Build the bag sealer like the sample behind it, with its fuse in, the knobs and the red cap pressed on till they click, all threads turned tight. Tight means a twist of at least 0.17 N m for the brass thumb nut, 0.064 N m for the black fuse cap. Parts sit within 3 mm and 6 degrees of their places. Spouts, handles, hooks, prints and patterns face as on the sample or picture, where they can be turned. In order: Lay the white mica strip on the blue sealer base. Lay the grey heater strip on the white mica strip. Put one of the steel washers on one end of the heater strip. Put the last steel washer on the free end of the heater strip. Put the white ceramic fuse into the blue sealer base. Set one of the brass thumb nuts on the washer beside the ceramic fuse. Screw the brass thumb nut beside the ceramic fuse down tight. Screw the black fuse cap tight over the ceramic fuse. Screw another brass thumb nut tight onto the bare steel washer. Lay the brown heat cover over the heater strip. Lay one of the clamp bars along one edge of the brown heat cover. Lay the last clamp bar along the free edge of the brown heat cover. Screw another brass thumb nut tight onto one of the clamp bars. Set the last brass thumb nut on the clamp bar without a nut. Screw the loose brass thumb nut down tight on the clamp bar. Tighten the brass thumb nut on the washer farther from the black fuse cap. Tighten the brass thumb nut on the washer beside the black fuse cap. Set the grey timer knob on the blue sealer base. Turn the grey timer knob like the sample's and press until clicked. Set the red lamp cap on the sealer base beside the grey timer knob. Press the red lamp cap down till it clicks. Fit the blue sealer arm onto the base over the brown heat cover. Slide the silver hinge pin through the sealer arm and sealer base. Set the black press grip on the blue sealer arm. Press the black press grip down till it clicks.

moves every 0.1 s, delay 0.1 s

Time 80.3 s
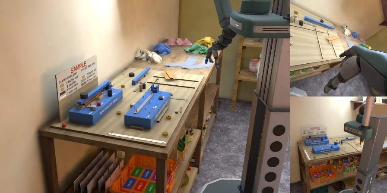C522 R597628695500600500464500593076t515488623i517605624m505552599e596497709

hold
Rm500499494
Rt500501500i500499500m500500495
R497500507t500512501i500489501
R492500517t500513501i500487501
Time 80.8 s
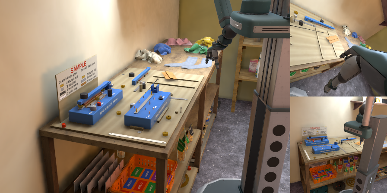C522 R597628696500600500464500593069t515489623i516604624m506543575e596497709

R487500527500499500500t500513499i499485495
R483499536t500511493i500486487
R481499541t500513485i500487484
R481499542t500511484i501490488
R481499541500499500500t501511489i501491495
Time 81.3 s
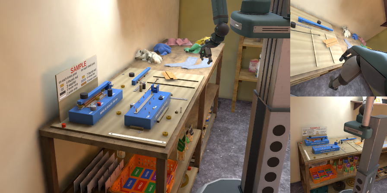C522 R589628713499600500463500593033t516512614i516578610m506544574e596490707

R481499541t501511495i501491499
R484500536t502511499i501495500
R488500528t501508500i501495500
R492499517t500499499i501496498
R496499507t500506496i502487494m500500497
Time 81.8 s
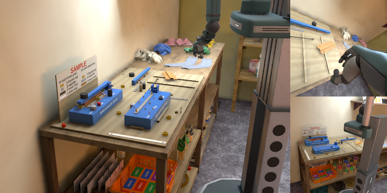C522 R581628731500600499462500593013t517527607i517567608m506544574e596487705

Rt500499500i500499500m500500501
Rt500501501m500500501
Rt500502500i500499501m500500501
Rt500501500i500501501
hold
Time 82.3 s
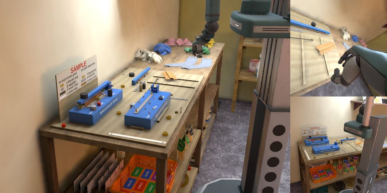C522 R580628732499600500462500593008t517529606i518562607m506543574e596487705

Rt500499501i499503501e501500499
hold
Re501500497
Re502499496
R500499500e502500495
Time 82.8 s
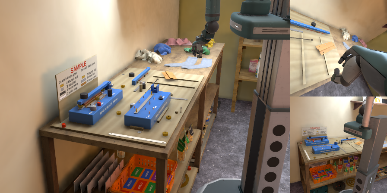C522 R581628732499600500462500593010t517529606i517565608m506543574e596487704

Re502499495
Re502500494
Re503500493
Re503500492
Re504500492
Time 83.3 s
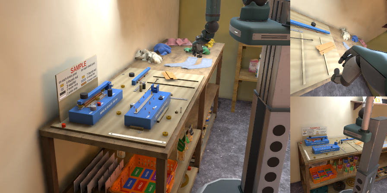C522 R581628732499600500462500593010t517529606i517565608m506543574e597487702

Re504501491
Re504501490
Re505501488
Re505501487
Re506502486
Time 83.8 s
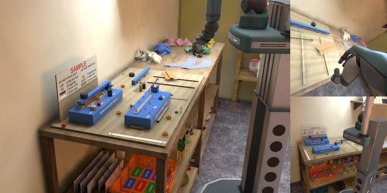C522 R581628732499600500462500593010t517529606i517565608m506543574e599487697

Re506502486
Re506503485
Re507503484
Re507504483
R500499500e507504483
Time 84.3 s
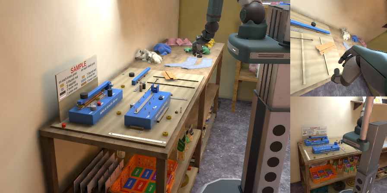C522 R581628732499600500462500593010t517529606i517565608m506543574e603489689

Re507505483
Re507505483
Re507506483
Re507507483
Re507507482
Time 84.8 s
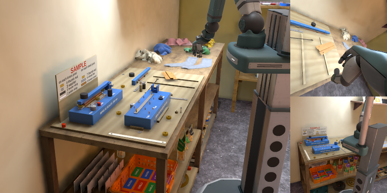C522 R581627732499600500462500593010t517529606i517565608m506543574e606491680

Re508508482
Re508509482
Re508510482
Re508510482
Re508511482
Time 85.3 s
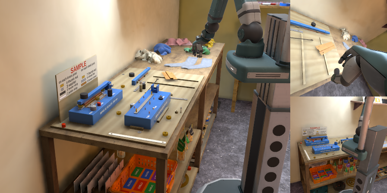C522 R581627732499600500462500593010t517529606i517565608m506543574e610496670

Re508512482
Re508513482
R500500500e508513482
Re507514482
Re507515482
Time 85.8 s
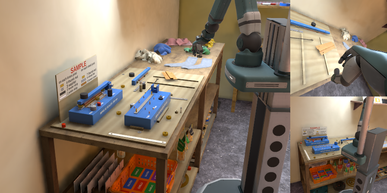C522 R581627732499600500462500593010t517529606i517565608m506543574e614502660

Re507515482
Re507516483
Re507516484
Re506514487
Re505512489
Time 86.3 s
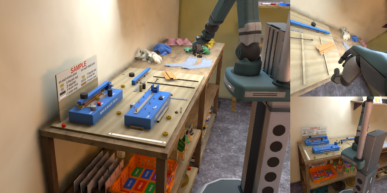C522 R581627732499600500462500593010t517529606i517565608m506543574e618510651

R500501500e504511491
Re503510492
Re503509494
Re502507494
hold
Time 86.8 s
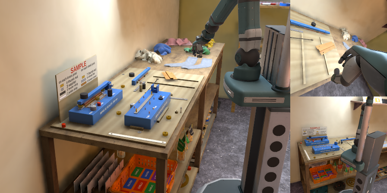C522 R581628732499600500462500593010t517529606i517565608m506543574e620516646

Re501505497
hold
R500501500
hold
hold
hold
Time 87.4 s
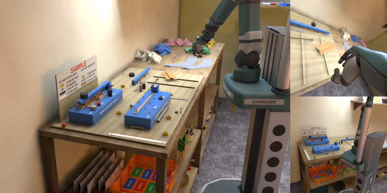C522 R581628732499600500462500593010t517529606i517565608m506543574e621518645

B497500500
B486500500
B474500500
B469500500
B477500500
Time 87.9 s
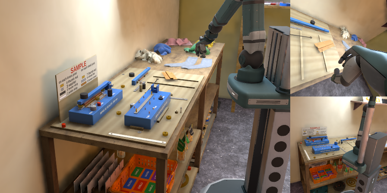C522 R588628732500600500462500593010t517529606i517565608m506543574e626518645

B491500502
B500500507
B502500515
B500500524
B500500533
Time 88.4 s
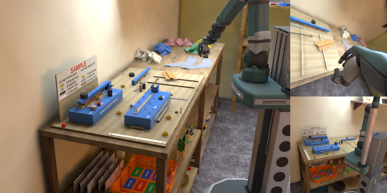C522 R589628730499600500460500592010t517529606i517565608m506543574e632518644

R499500500 B500500541
B500500548
B500500555
B500500561
R499500499 B500500567
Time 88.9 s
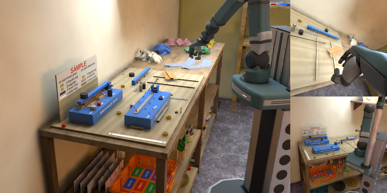C522 R573628718499600500445500583010t517529606i517565608m506543574e630518641

B500500572
B500500577
B500500580
B500500582
B500500584
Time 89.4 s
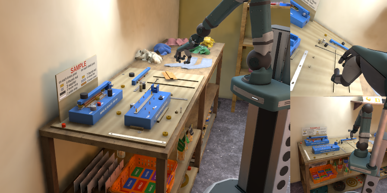C522 R553628693500600499424500565010t517529606i517565608m506543574e629518635

B500500585
B500500585
B500500584
B500500581
B500500578
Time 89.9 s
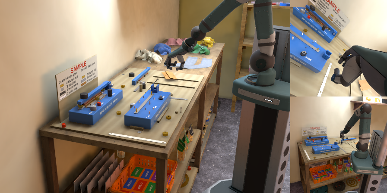C522 R539628659500600499408500538010t517529606i517565608m506543574e630518628

B500500576
B500500571
B500500565
B500500559
R500500500 B500500553
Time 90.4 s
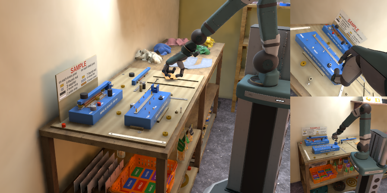C522 R536628629500600499401500513010t517529606i517565608m506543574e632518622

B500500546
B500500539
R500500500 B500500530
B500500522
B500500513
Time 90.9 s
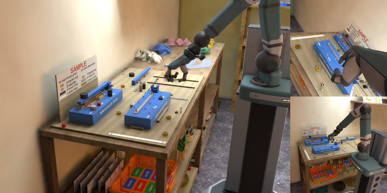C522 R538628612500600499400500498010t517529606i517565608m506543574e634518619

R500500501
hold
hold
hold
R499500516500504500500
R499500533500509500500
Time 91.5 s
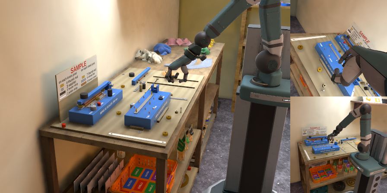C522 R538628611500600499400500497010t517529606i517565608m506543574e634518618

R501500547500512500500
R503500554500514500500
R506500557500515500500
R509500558500515500500
R512500559501515500500
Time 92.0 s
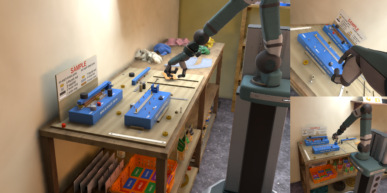C522 R539628633500600499402500519010t517529606i517565608m506543574e634518621

R515500559501515500500
R519500557501515500500
R521500554501514500500
R520500547501513500500
R518500537500510500500
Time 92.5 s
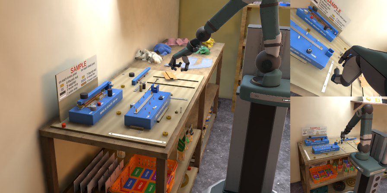C522 R547628661499600499410500544010t517529606i517565608m506543574e635518624

R511500522501506499500
R505499510
hold
R501500502500500500500
hold
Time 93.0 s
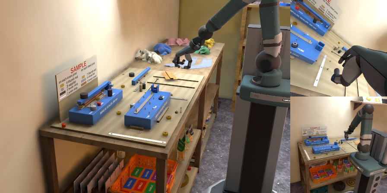C522 R551628671500600499415500552010t517529606i517565608m506543574e636518625

hold
hold
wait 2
R501500501500500500500 B501500501
B505500501
R500500500 B510500501
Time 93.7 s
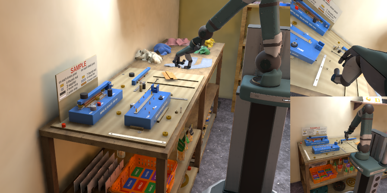C522 R552628671500600499415500552010t517529606i517565608m506543574e636518625

B516500501
B521500501
B527500502
B532500502
B537500502
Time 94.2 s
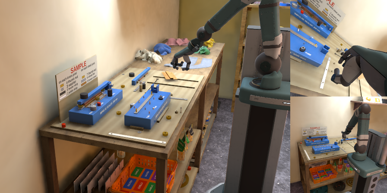C522 R548628661500600499414500552010t517529606i517565608m506543574e633518617

B541500502
B545500503
B550500504
B554500504
B558500504
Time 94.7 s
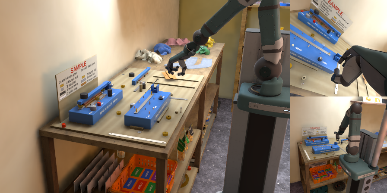C522 R539628638500600499414500551010t517529606i517565608m506543574e625518595

B562500504
B564500504
B567500504
B570500505
B572501505
